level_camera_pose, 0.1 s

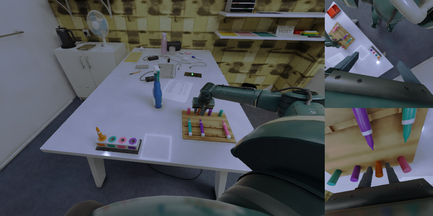R 226 522 569, 5 94 33, -99 1 10, 36. L -101 -59 155, 0 100 0, -87 0 -50, 110. Base. Head -30 41. Camera 555, 0 65 76, 100 0 0
R556631392505594533401501510036 L475485289500600500413500450110 B500500500 E500500

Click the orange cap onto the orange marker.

R556631392505594533401501510000
